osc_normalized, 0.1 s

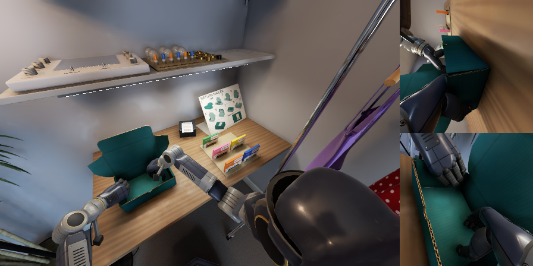R 556 -57 17, 0 0 -100, 77 64 1, 47, tips 15 15 124, 21 77 126, 4 77 125, -12 76 121, -27 78 109. L 568 117 35, 78 4 -63, -4 100 1, 9, tips 14 -35 123, 20 -60 124, 4 -59 125, -12 -57 121, -27 -58 109. Base. Camera 98 -45 652, 66 -40 -64, -52 -86 0

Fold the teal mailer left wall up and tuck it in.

[0.000, 0.000, 0.000, 0.000, 0.000, 0.000, 0.12, 0.000, 0.000, 0.000, 0.000, 0.000, 0.000, 0.000, 0.000, 0.000, 0.000, 0.000, 0.000, 0.000, 0.000, 0.000, -0.001, -0.001, -0.015, 0.000, 0.000, 0.000, 1.00, 0.025, 0.003, 0.006, 0.000, 0.013, -0.006, 0.000, 0.000, 0.000, -0.007, -0.009, 0.006, 0.000, 0.000, 0.000, 0.000, 0.000, 0.000]
